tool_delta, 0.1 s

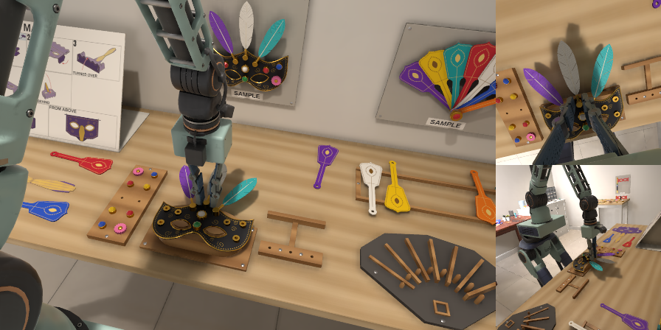R -71 543 500, 0 100 -1, 97 0 -22, 18. Camera 615, 2 67 74, 100 -3 0

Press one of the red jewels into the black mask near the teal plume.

R499500495500500500509
